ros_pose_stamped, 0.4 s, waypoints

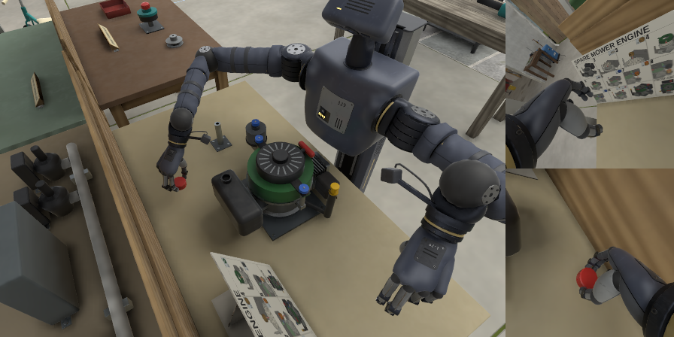R 596 -230 827, 0 0 -100, 92 38 0, 39, tips 15 20 124, 23 74 125, 6 75 125, -10 41 57, -21 40 52. L 460 439 1072, 0 0 -100, -96 -29 0, 63, tips 15 -8 124, 24 -85 125, 6 -85 125, -10 -40 66, -21 -39 60. Base. Camera 764 449 1639, -37 -53 -76, -78 62 -4
right_pose: {position: {x: 0.5955, y: -0.2302, z: 0.8270}, orientation: {x: -0.557, y: -0.831, z: 0.003, w: 0.000}}
right_gripper: {position: 0.0389}
right_thumb: {thumb_x: 0.0149, thumb_y: 0.0204, thumb_z: 0.1241}
right_index: {index_x: 0.0234, index_y: 0.0740, index_z: 0.1253}
right_middle: {middle_x: 0.0062, middle_y: 0.0746, middle_z: 0.1246}
right_ring: {ring_x: -0.0095, ring_y: 0.0412, ring_z: 0.0572}
right_little: {little_x: -0.0213, little_y: 0.0405, little_z: 0.0522}
left_pose: {position: {x: 0.4602, y: 0.4395, z: 1.0720}, orientation: {x: 0.804, y: -0.595, z: 0.000, w: 0.002}}
left_gripper: {position: 0.0626}
left_thumb: {thumb_x: 0.0149, thumb_y: -0.0077, thumb_z: 0.1243}
left_index: {index_x: 0.0241, index_y: -0.0854, index_z: 0.1254}
left_middle: {middle_x: 0.0063, middle_y: -0.0853, middle_z: 0.1255}
left_ring: {ring_x: -0.0096, ring_y: -0.0399, ring_z: 0.0656}
left_little: {little_x: -0.0215, little_y: -0.0391, little_z: 0.0596}
base: {forward: 0.0000, left: 0.0000, turn_left: 0.000}

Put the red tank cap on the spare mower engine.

right_pose: {position: {x: 0.5901, y: -0.2209, z: 0.8454}, orientation: {x: -0.540, y: -0.841, z: 0.003, w: 0.000}}
right_gripper: {position: 0.0242}
right_thumb: {thumb_x: 0.0161, thumb_y: 0.0357, thumb_z: 0.1209}
right_index: {index_x: 0.0224, index_y: 0.0653, index_z: 0.1239}
right_middle: {middle_x: 0.0062, middle_y: 0.0667, middle_z: 0.1227}
right_ring: {ring_x: -0.0105, ring_y: 0.0421, ring_z: 0.0564}
right_little: {little_x: -0.0210, little_y: 0.0405, little_z: 0.0521}
left_pose: {position: {x: 0.4603, y: 0.4397, z: 1.0720}, orientation: {x: 0.804, y: -0.595, z: 0.001, w: 0.002}}
left_index: {index_x: 0.0240, index_y: -0.0855, index_z: 0.1254}
left_middle: {middle_x: 0.0062, middle_y: -0.0860, middle_z: 0.1255}
left_ring: {ring_x: -0.0096, ring_y: -0.0400, ring_z: 0.0655}
left_little: {little_x: -0.0214, little_y: -0.0390, little_z: 0.0593}
base: {forward: -0.0001, left: 0.0000, turn_left: 0.001}
